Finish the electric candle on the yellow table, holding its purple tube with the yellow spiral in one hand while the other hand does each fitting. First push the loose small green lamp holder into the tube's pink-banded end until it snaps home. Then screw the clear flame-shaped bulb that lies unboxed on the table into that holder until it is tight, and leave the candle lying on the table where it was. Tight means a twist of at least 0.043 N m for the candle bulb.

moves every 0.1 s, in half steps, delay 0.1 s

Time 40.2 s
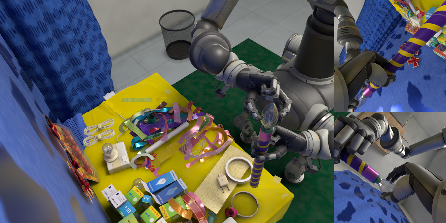C550 R539616340493500400600497493030t512516605i520559606m505560605r491535547l482535543e514644457 L536648336420484442559501419000t512468603i519455604m505458603r492463547l482465543e636598320

R510500499500536500500
R508498496500538500500
R504498496500538500500
R502500498500538500500
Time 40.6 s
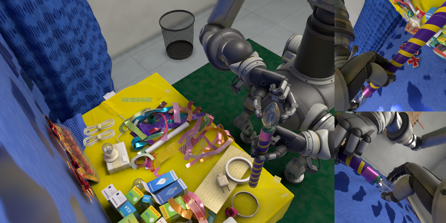C550 R540616340467500406594496467030t512516605i520559606m505560605r491535547l482535543e525651457 L536648336420484442559501419000t512468603i519455604m505458603r492463547l482465543e636598320

R502500498502536500500e607528483
R502500498502524500500
hold
hold
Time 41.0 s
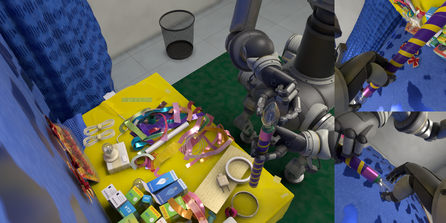C550 R540616340446501416584496446030t512516605i520559606m505560605r491535547l482535543e546657454 L537648336420484442559501419000t512468603i519455604m505458603r492463547l482465543e636598320

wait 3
Rt501508499i500497499m500496499
Rt501500500i500499500m500499500
Rt500499500i500501500m500501500
hold
Rt499500500i500501500m500502500
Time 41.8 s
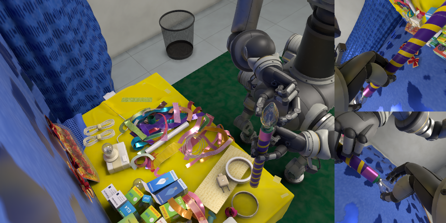C550 R540616340445501416583497445034t513514605i520560606m505561605r491535547l482535543e546657454 L536648336420484442559501419000t512468603i519455604m505458603r492463547l482465543e636598320

Rt500499500i500502500
Rt500495500i500505500m500505500
Rt500493500i500509500m500508500r500500501l500498502
Rt500495500r500499505l500499504
Rt500498500r500499504
Rl500500502
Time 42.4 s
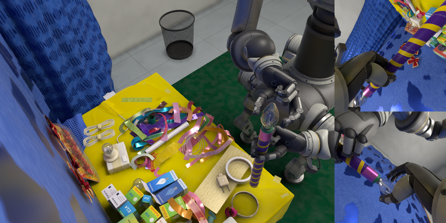C550 R540616340445501416583497445047t512508605i520568606m505568606r491535549l482533545e546657454 L536648336420484442559501419000t512468603i519455604m505458603r492463547l482465543e636598320

Rt500501500r500500502l500500501
R506500508l500500501e494502508
R513500521e489504519
R522500537r500500502l501500501e498508532
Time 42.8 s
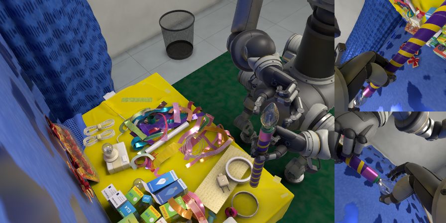C550 R541616340445501416583497445048t512509605i520570606m505570605r491534552l481533547e546657454 L536648336420484442559501419000t512468603i519455604m505458603r492463547l482465543e636598320

R535500552l501500501
R535500564500498498500r500500502l501500501
R526500571504492496500l500500501
R497500568510482493500r500500501l500500501e455498556 L496502504496498498500
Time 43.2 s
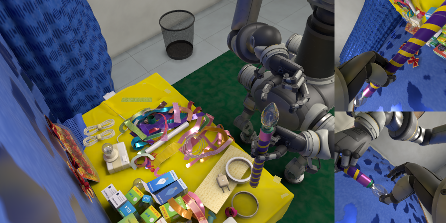C550 R547616351446501416584496446048t512509605i520570606m505570605r491534554l482533549e548659463 L536648336420484442559501419000t512468603i519455604m505458603r492463547l482465543e636598320

R459502558517472489500e393476551 L492502510492494494500
R431504549521464487500e347450552 L485504515487490489500
R422504542521462485500e341430556 L479508521481488485500
R422502540521464485500e363418555 L477510525477486483500
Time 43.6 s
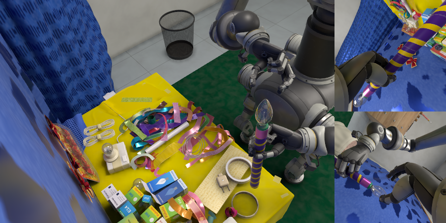C550 R541617364463515408592495462048t512509605i520570606m505570605r491534555l482533549e528655475 L535649338422484439562493422000t512468603i519455604m505458603r492463547l482465543e634598320

R422502540523464485500e393418549 L477510527475486483500
R422500540523462485500e424432534 L477508529475484483500
R422500540521462483500e449448517 L476508531473484483500
R422502540521462483500 L474508531473484481500
